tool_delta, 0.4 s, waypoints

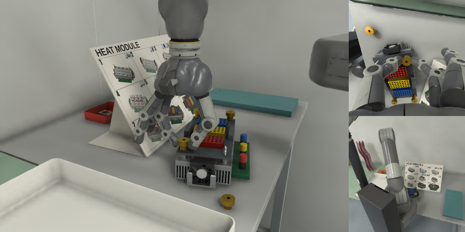R 20 266 570, 0 100 0, -90 0 43, 19, tips 0 -23 176, 30 94 176, 0 19 178, -30 102 174. Base. Camera 361, 0 35 94, 100 0 0

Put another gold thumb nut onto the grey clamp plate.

R501500500500500583485t500512496i500500500m500482493r500500500 B500500500
